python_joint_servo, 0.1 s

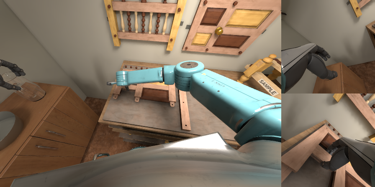R joints 75 5 -99 73 35 -79 102, 549 -16 43, 2 1 -100, 93 -36 1, 34, tips 15 23 124, 21 72 125, 4 73 125. L joints 107 90 -96 121 61 -58 45, 470 421 286, 21 2 -98, -97 -10 -21, 54, tips 15 -12 125, 21 -81 126, 4 -82 125. Torso joints 381. Base. Head -11 55. Camera 115 -14 567, 56 -11 -82, -20 -98 0
right.servo_j([1.307, 0.087, -1.721, 1.269, 0.619, -1.376, 1.772])
right.gripper.move(0.034)
right.move_thumb(0.015, 0.023, 0.124)
right.move_index(0.021, 0.072, 0.125)
right.move_middle(0.004, 0.073, 0.125)
left.servo_j([1.875, 1.570, -1.678, 2.118, 1.064, -1.014, 0.790])
left.gripper.move(0.054)
left.move_thumb(0.015, -0.012, 0.125)
left.move_index(0.021, -0.081, 0.126)
left.move_middle(0.004, -0.082, 0.125)
torso.move(0.381)
base.move(0.000, 0.000, 0.000)
head.move(-0.199, 0.961)

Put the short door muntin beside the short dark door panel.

right.servo_j([1.306, 0.087, -1.722, 1.273, 0.618, -1.379, 1.775])
right.gripper.move(0.021)
right.move_thumb(0.015, 0.022, 0.124)
right.move_index(0.021, 0.073, 0.125)
right.move_middle(0.004, 0.074, 0.125)
left.move_thumb(0.015, -0.011, 0.125)
left.move_index(0.021, -0.082, 0.126)
head.move(-0.196, 0.961)
